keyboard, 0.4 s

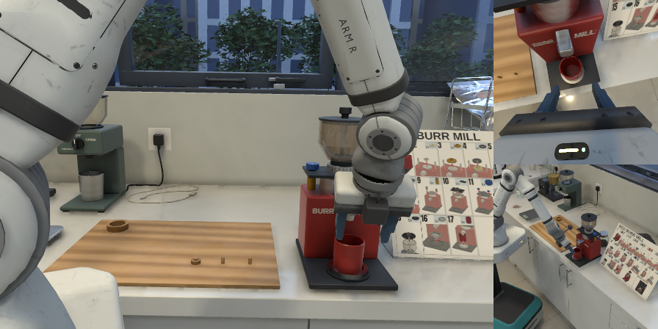R 199 237 569, 7 86 50, 99 0 -14, 63. Base. Camera 1158, 0 21 98, 100 -2 0

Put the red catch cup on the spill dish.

> r35 s37
